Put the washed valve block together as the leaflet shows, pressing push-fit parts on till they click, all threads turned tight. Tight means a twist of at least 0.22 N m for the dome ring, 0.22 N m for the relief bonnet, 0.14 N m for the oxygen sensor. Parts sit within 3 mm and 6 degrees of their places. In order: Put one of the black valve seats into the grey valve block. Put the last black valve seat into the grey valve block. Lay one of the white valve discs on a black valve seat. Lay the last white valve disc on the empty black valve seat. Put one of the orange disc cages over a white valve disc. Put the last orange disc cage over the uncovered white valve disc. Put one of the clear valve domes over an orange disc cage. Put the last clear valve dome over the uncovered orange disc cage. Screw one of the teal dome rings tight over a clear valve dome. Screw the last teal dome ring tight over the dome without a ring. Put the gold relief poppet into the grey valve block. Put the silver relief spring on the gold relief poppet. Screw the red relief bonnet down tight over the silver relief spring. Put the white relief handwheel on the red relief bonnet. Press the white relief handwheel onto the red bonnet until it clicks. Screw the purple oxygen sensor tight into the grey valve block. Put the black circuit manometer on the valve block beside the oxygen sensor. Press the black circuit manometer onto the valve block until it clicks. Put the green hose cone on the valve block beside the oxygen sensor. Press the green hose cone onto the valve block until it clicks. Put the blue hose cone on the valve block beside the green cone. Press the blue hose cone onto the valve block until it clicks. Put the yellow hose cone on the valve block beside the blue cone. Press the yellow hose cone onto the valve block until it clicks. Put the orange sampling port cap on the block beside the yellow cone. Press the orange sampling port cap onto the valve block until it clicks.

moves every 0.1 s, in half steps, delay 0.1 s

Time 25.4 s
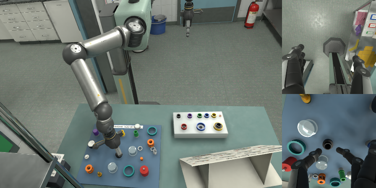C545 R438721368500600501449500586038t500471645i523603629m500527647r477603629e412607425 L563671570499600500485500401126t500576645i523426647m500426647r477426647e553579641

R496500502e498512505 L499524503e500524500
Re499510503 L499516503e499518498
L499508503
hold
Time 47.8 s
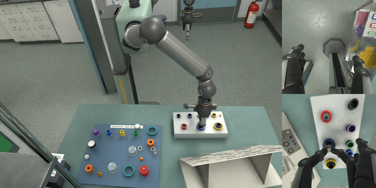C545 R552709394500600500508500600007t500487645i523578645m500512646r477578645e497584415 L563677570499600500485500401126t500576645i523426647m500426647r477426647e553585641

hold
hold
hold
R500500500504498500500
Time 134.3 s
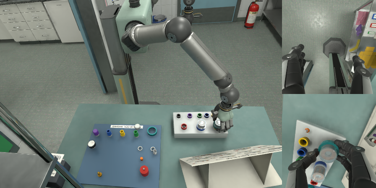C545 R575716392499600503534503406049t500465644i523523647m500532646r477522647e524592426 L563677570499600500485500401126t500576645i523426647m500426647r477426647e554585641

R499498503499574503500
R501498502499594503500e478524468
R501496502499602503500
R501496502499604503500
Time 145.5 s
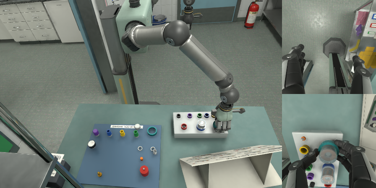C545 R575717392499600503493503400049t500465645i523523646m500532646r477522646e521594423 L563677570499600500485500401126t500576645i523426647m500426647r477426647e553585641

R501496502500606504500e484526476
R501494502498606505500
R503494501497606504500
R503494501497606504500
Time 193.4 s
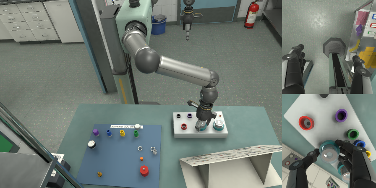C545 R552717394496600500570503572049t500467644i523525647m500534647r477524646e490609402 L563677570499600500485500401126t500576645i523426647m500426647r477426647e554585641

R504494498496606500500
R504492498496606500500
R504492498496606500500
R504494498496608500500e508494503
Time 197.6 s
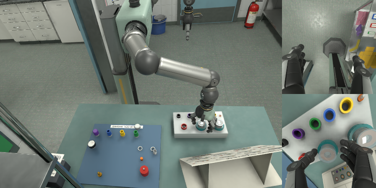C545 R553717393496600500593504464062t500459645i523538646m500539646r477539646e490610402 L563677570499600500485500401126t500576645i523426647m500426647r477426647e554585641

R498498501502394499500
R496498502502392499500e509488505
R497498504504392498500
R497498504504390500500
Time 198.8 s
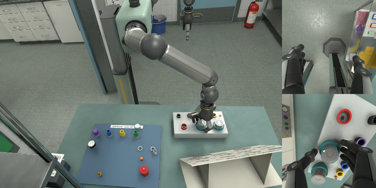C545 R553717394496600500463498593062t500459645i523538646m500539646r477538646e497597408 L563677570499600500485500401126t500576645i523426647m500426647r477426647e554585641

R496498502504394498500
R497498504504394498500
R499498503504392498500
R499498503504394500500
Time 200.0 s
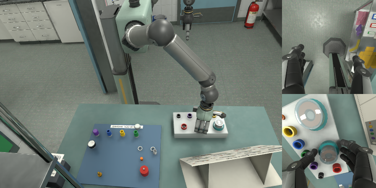C545 R553717394496600500476499403062t500459645i523538646m500539646r477538646e506588416 L563677570499600500485500401126t500576645i523426647m500426647r477426647e554585641

R496498502504420498500
R496498502502440499500t500504500i500496501m500496500r500496500
R498498501502460499500t500507500i500493501m500493500r500493500
R499498503502478499500t500510500i500490500m500490500r500490500
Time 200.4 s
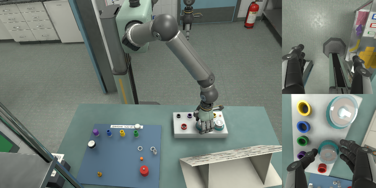C545 R553717393496600500527501404061t500460645i523538646m500538646r477538646e510585420 L563677571499600500485500401126t500576645i523426647m500426647r477426647e554585641

Rt500512500i500489500m500489500r500489500
Rt500499500i500488500m500501500r500488500
Rr500492500
Rt500502499i500499500m500499499r500501500
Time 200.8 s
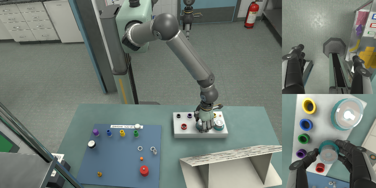C545 R553717394496600500536502407053t500463646i523525647m500534647r477525647e510585421 L563677571499600500485500401126t500576645i523426647m500426647r477426647e554585641

Rt500513497i500498498m500494499r500498499
Rt500522495i500494498m500490499r500494498
Rt500526493i500490497m500487498r500490497
Rt500524493i500489497
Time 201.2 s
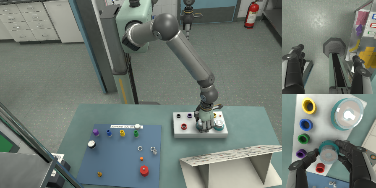C545 R553717394496600500536502407050t500466645i523525646m500533647r477525646e510585421 L563677571499600500485500401126t500576645i523426647m500426647r477426647e554585641

Rm500486497r500490497
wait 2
R498496501498520501500
R498496501498546501500
R499498498496574500500
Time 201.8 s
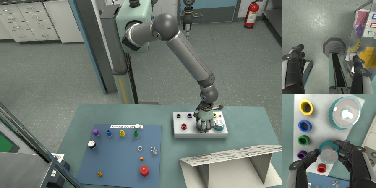C545 R553717394496600500526501403049t500466645i523524646m500533647r477524646e510585420 L563677571499600500485500401126t500576645i523426647m500426647r477426647e554585641

R499496498496594500500
R499496498496604500500
R500496500496606500500
R500496500495606503500
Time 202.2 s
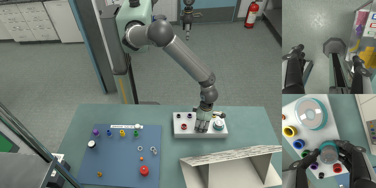C545 R553717394496600501466499406049t500466645i523524646m500533647r477524646e505588415 L563677571499600500485500401126t500576645i523426647m500426647r477426647e554585641

R499496498495608503500
R499494498494606501500
R499494498494606501500e479530479
R499494498495604503500
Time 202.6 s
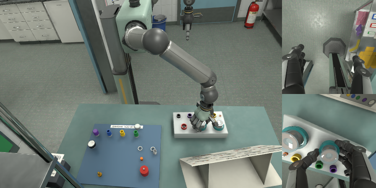C545 R553717394496600501409497458049t500467645i523524647m500534647r477525646e499593411 L563677571499600500485500401126t500576645i523426647m500426647r477426647e554585641

R499494498495608503500
R500494500495608503500t500521494r500489497
R500494500495606503500
R500494500495606503500
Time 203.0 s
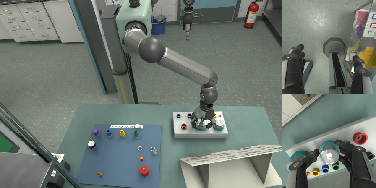C545 R553718394496600501411496545049t500467644i523525647m500534647r477525646e495600407 L563677570499600500485500401126t500576645i523426647m500426647r477426647e554585641

R500492500496606502500
R500492500496606502500
R500494500496606502500
R502492499496606502500t500520495i500487496m500484496
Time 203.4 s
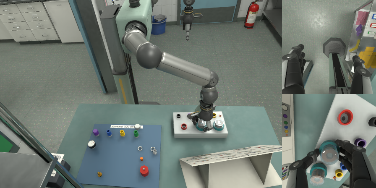C545 R552718394496600500469498595049t500467644i523525647m500534647r477525646e492604404 L563677570499600500485500401126t500576645i523426647m500426647r477426647e554585641

R502492499496606500500
R502494499496604500500
R502492499496606502500e500518496
R504492498496606502500
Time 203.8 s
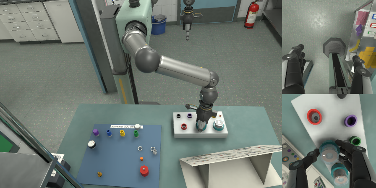C545 R552718394496600500546502589049t500467644i523525647m500534647r477525646e490608403 L563677570499600500485500401126t500576645i523426647m500426647r477426647e554585641

R504494500496606500500
R504492498496606500500
R504492498496606500500e505496502
R504494498496608500500
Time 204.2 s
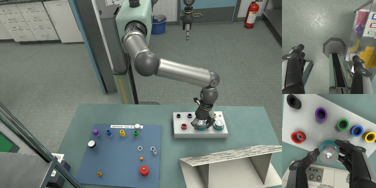C545 R552718394496600501595504530049t500466645i523524647m500533646r477524646e489612402 L563677570499600500485500401126t500576645i523426647m500426647r477426647e554585641

R504492498496604500500
R502492499496584500500t500523494i500490497m500486497r500492498e508494503
R502492499497560499500e509486505
R502492499497534499500e508494503
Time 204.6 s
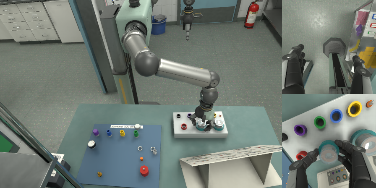C545 R552718394496600500593504462049t500466645i523524646m500533646r477523646e489612402 L563677570499600500485500401126t500576645i523426647m500426647r477426647e554585641

Re508496503
hold
hold
R498498501500500500500
hold
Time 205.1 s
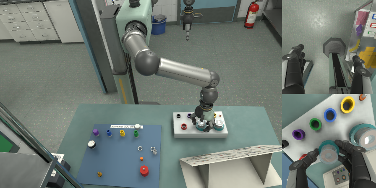C545 R552718394496600500588504453049t500466645i523524646m500533646r477524646e490611402 L563677570499600500485500401126t500576645i523426647m500426647r477426647e554585641

hold
hold
R498498501500500500500
hold
hold
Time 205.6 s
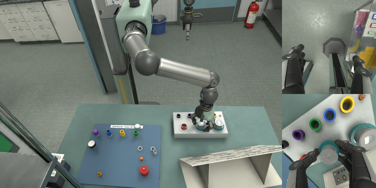C545 R552718394496600501588504452049t500466645i523524646m500533646r477524646e490611402 L563677570499600500485500401126t500576645i523426647m500426647r477426647e554585641

hold
Rt500522494m500487497
Rt500511498i500495499m500494499r500496499
Rt500499500i500500501m500500501r500500501
Ri500501500m500501500r500501500
hold
Rt500500499i500501500m500501500r500501500
Rt500499500i500502500m500502500r500502500
Rt500495500i500506500m500505500r500507500
Rt500493500i500513499m500506500r500513500
Rt500494500i500513499
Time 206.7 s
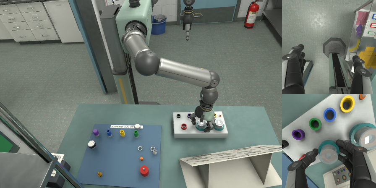C545 R552718394496600501588504453059t500461645i523529647m500537647r477529646e490611402 L563677570499600500485500401126t500576645i523426647m500426647r477426647e554585641

Rt500498500i500508500m500501500
Rt500501500m500499500
Rt500502500
R499494503499492498500t500502500i500499500
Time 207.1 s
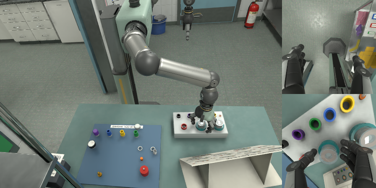C545 R552718394496600501588504453064t500458645i523539647m500540647r477538646e490611402 L563677570499600500485500401126t500576645i523426647m500426647r477426647e554585641

R502492499499480498500i500499500
R502494499500464500500
R501496502502446499500
R499496503502430499500
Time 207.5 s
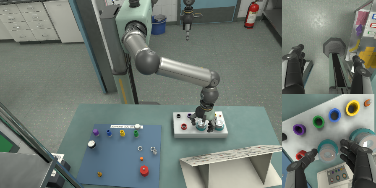C545 R553717393496600500596504471062t500459645i523539647m500539647r477538646e490610402 L563677570499600500485500401126t500576645i523426647m500426647r477426647e554585641

R496496502503414501500
R497496504504406500500
R497498504504404498500
R497498504502412499500
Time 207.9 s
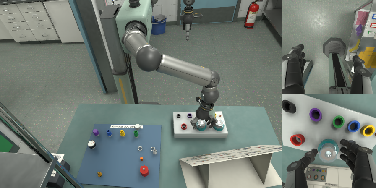C545 R553717393496600500594504535062t500459645i523539647m500539647r477538646e492607403 L563677570499600500485500401126t500576645i523426647m500426647r477426647e554585641

R498498501502424499500
R496498502502442499500t500504500i500496500m500496500r500496500
R498498501502460499500t500507500i500493500m500493500r500493500
R499496503500478500500t500510500i500490500m500490500r500490500
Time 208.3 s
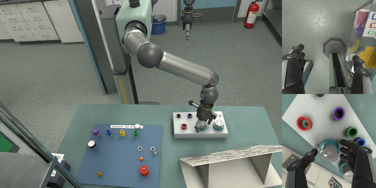C545 R553717393496600500567502574061t500460645i523538647m500538647r477538646e493604404 L563677570499600500485500401126t500576645i523426647m500426647r477426647e554585641

R499498503500492500500t500512500i500489500m500489500r500489500
R496498502500498500500t500505500i500488500m500501500r500488500
Rt500499499r500492500
Rt500499499i500501499
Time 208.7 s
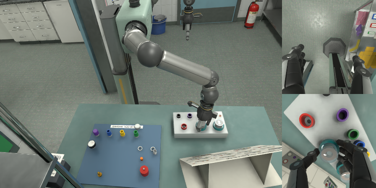C545 R553717393496600500558502581051t500466646i523528647m500534647r477525646e493603405 L563677570499600500485500401126t500576645i523426647m500426647r477426647e554585641

Rt500507498i500496498m500496499r500499499
Rt500517497i500492498m500492499r500496499
Rt500524494i500487497m500488498r500492497
Rt500524493i500486497m500487498r500490497
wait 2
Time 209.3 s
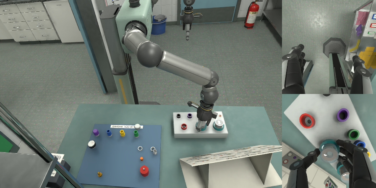C545 R553717393496600500559502581049t500467645i523528647m500534647r477523646e493603405 L563677570499600500485500401126t500576645i523426647m500426647r477426647e554585641

R499498503498522501500
R499498503498546501500
R499498503497558499500
R499498503496564500500
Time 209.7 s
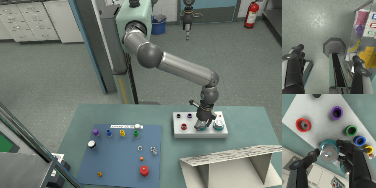C545 R553717393496600501575503566049t500468645i523527647m500534647r477522646e493604404 L563677570499600500485500401126t500576645i523426647m500426647r477426647e554585641

R499496503496566502500
R501496502498566501500
R502498504497566499500
R502496504496566500500
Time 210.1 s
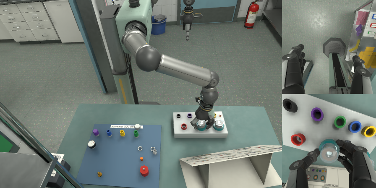C545 R552717393496600501597504523049t500467645i523527647m500534647r477522646e491607403 L563677570499600500485500401126t500576645i523426647m500426647r477426647e554585641

R502496504496560502500
R504498503498554501500
R504496503498548501500
R504496503498542501500
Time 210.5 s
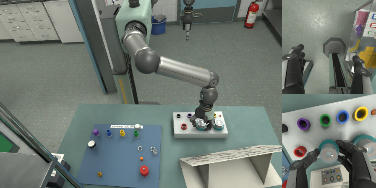C545 R552718393496600501598504480049t500466645i523526647m500533647r477522646e490609402 L563677570499600500485500401126t500576645i523426647m500426647r477426647e554585641

R504496503498536501500
R504496503498530501500
hold
R503496501500506500500i500490498
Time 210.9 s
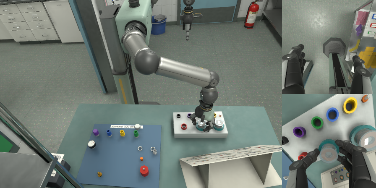C545 R552717394496600500590504457049t500466645i523525646m500533647r477522646e490610402 L563677570499600500485500401126t500576645i523426647m500426647r477426647e554585641

hold
hold
R503498501498510501500
R505498502497518499500
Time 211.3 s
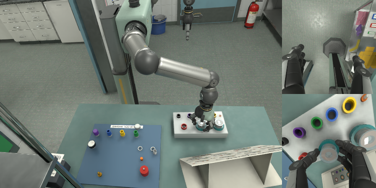C545 R552717394496600501590504456049t500466645i523525647m500533647r477522646e490610402 L563677570499600500485500401126t500576645i523426647m500426647r477426647e554585641

R504496500497520499500
R504496500500518500500
R504498500500512500500
hold
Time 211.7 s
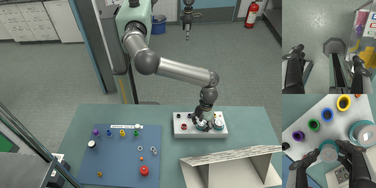C545 R552717394496600500584504446049t500466645i523525646m500533647r477522646e490610402 L563677570499600500485500401126t500576645i523426647m500426647r477426647e554585641

hold
R498498501500500500500
hold
hold
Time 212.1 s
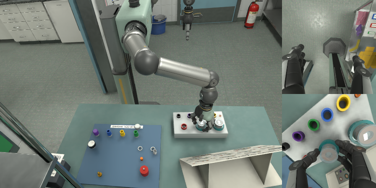C545 R552717394496600500585504447049t500466645i523525647m500533647r477522646e489611402 L563677570499600500485500401126t500576645i523426647m500426647r477426647e554585641

hold
R499498503500500500500
hold
hold
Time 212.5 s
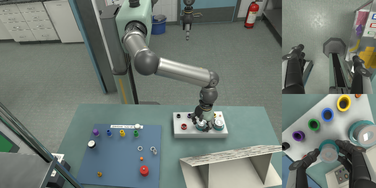C545 R552717394496600501585503447049t500466645i523525647m500533647r477522646e489611402 L563677570499600500485500401126t500576645i523426647m500426647r477426647e554585641

hold
R499498503500500500500
hold
hold
hold
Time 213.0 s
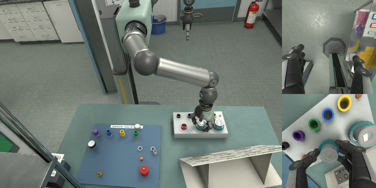C545 R552717394497600501585503448050t500466645i523525647m500533647r477522646e489611402 L563677570499600500485500401126t500576645i523426647m500426647r477426647e554585641

hold
Rt500513498i500495499m500493499r500495499
Rt500501500i500499500m500499500r500499500
Rt500499500i500501500m500501500r500501500
hold
Rt500500499i500501500m500501500r500501500
Rt500500499i500501500m500501500r500502500
Rt500496500i500505500m500504500r500505500
Rt500492500i500513499m500508500r500514500
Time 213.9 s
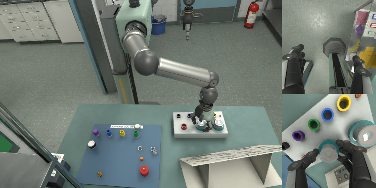C545 R552717394496600501585503448054t500464645i523527647m500535647r477523646e489611402 L563677570499600500485500401126t500576645i523426647m500426647r477426647e554585641

Rt500491500i500514499r500521500
Rt500495500i500509500m500504500r500514500
Rt500499500m500501500r500506500
Rt500502500m500499499
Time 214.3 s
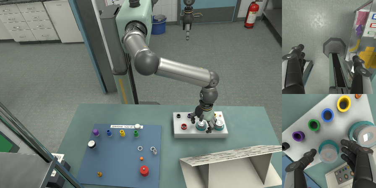C545 R552717394496600501585504448068t500456645i523540647m500542647r477542646e489611402 L563677570499600500485500401126t500576645i523426647m500426647r477426647e554585641

R498490501500504500500m500499500r500499500
R500476500498508501500m500499500
R503460501
R501444502
R499442503e497468508
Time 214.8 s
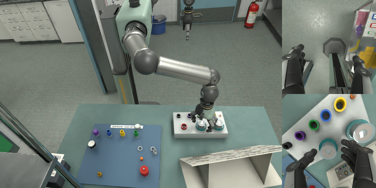C545 R553713393496600500583503445066t500458645i523541647m500541647r477541646e489609402 L563677570499600500485500401126t500576645i523426647m500426647r477426647e554585641

R496454502e500468509
R496468502
hold
hold
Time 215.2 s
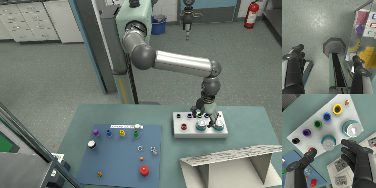C545 R553703394496600500583503445065t500458645i523541647m500541647r477541646e487604403 L563677571499600500485500401126t500576645i523426647m500426647r477426647e554585641

hold
hold
Rt500499501i500502500m500501501r500502501
Rt500491503i500517501m500508502r500512501
Rt500482503i500533499m500520502r500535498
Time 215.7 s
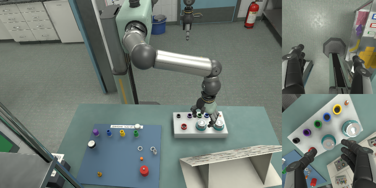C545 R553703394496600500583504445066t500458645i523541647m500541647r477541646e487604403 L563677570499600500485500401126t500576645i523426647m500426647r477426647e554585641

Rt500474501i500545491m500528500r500550489
Rt500477499i500544482m500524498r500542486
Rt500483497i500525487r500522488
Rt500490497i500513491m500506498r500513491
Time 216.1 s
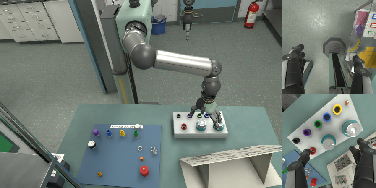C545 R553703394496600500583504445116t500434648i523587640m500568648r477589640e487604403 L563677570499600500485500401126t500576645i523426647m500426647r477426647e554585641

Ri500507494r500509493
Rr500506495
R490496498t500502500i500504497m500497500
R476496491500496500500t500507500i500502499m500493500e484494499
